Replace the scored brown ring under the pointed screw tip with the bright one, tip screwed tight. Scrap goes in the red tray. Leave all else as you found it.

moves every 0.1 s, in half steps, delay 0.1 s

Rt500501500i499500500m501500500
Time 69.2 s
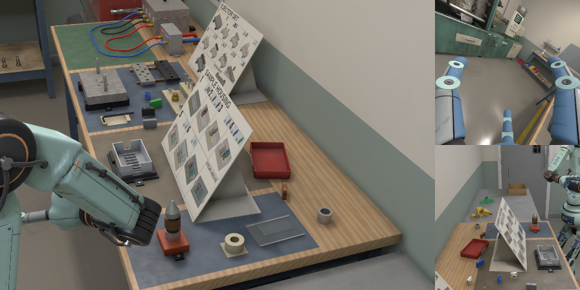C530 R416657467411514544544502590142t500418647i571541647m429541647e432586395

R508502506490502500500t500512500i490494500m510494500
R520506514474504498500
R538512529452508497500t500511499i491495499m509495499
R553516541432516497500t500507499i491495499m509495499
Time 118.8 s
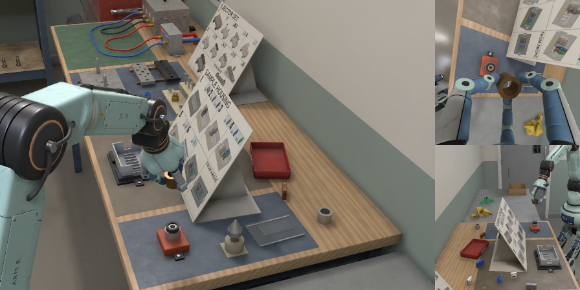C530 R484673512521587544597476502035t500476647i522514646m478513646e438590409

R502460496
R500484500
hold
R500500500
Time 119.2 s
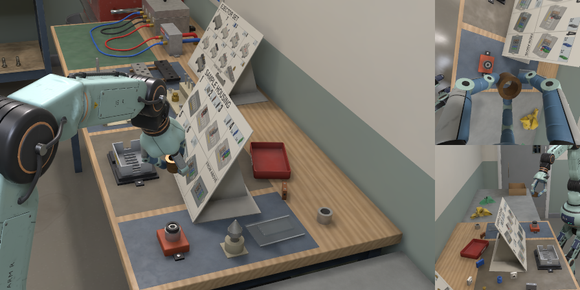C530 R485664511521587545597475502035t500476647i522514646m478513646e436589406

hold
R500494500502500500500
R500482500e498484498
R500466500e498466498
R502452502500500498500e498456500
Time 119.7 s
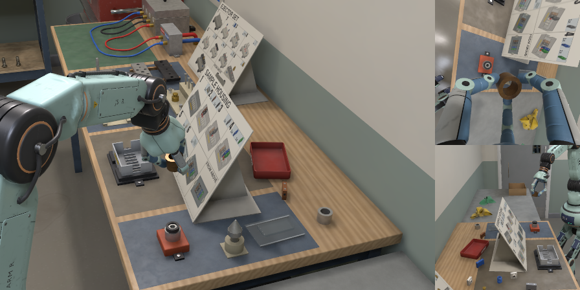C530 R485662511521587545597475502035t500476647i522514646m478513646e436588406

R502446502e498454498
R500448500e500454500
R500456500t500514494i486489494e500454500
R500458500e500452502
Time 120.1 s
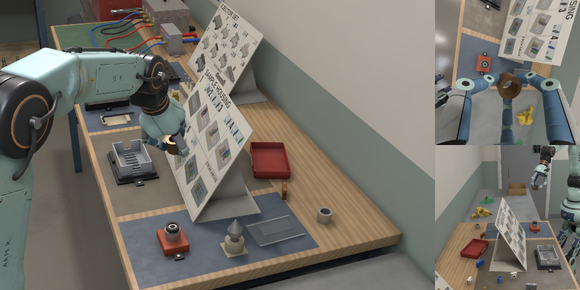C530 R485651511522586545597474501035t500476647i522514646m478513646e436578406

R500458500e500450502
R500470500e502450504
R498488498e502460506
R498502498
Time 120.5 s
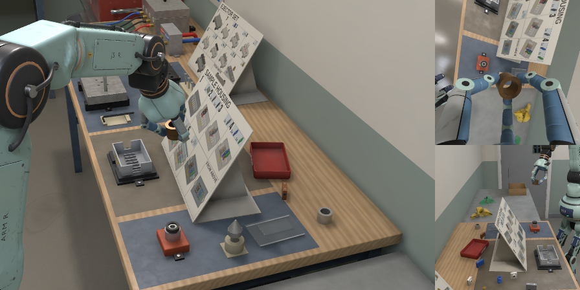C530 R485643511522586545597474501035t500476647i523514646m478513646e436567406

hold
hold
hold
hold
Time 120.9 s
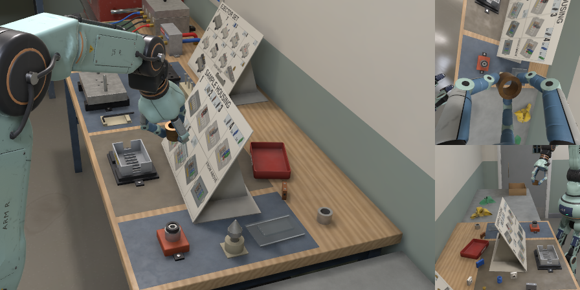C530 R485643511522586545597475502035t500476647i523514646m478513646e436565407

hold
B501502498
B502505497
B503507495
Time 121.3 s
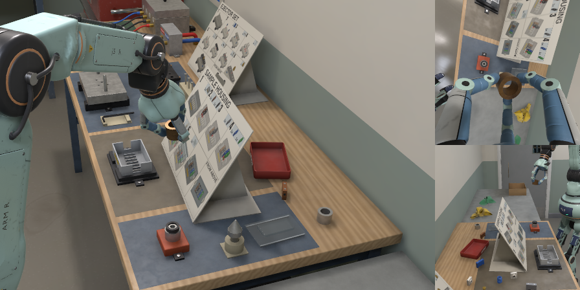C530 R485643511522586545597475501035t500476647i523514646m478513646e436565407

B504509493
B506512492
B507514491
B507516489
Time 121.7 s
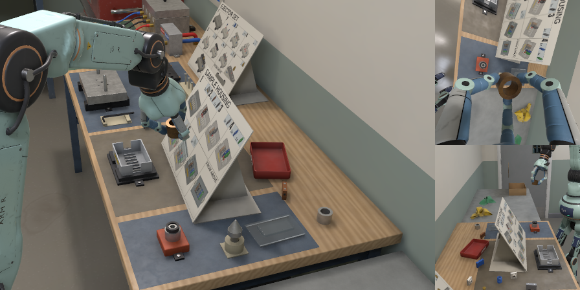C530 R485643514523586545597475499035t500476647i523514646m478513646e434565410

B508519487
B509521485
B510522484
B511524482
